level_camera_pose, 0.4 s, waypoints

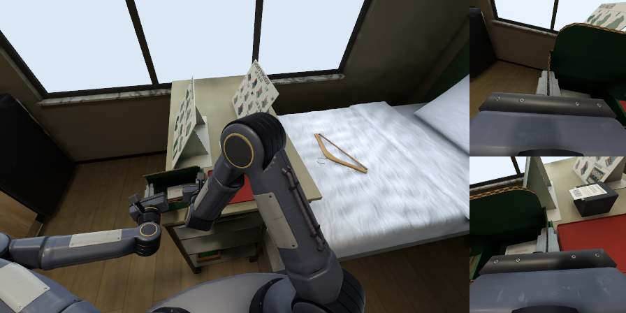R -132 608 450, -16 40 90, 99 7 14, 2. L -310 607 405, -31 25 92, 94 -7 34, 2. Base. Head -12 47. Camera 727, 0 73 68, 100 0 0
R467652363484540590599507514002 L422652351469525592594493534002 B500500500 E500500

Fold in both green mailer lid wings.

R467656361483524595598509515000 L423656349468509594594492533000
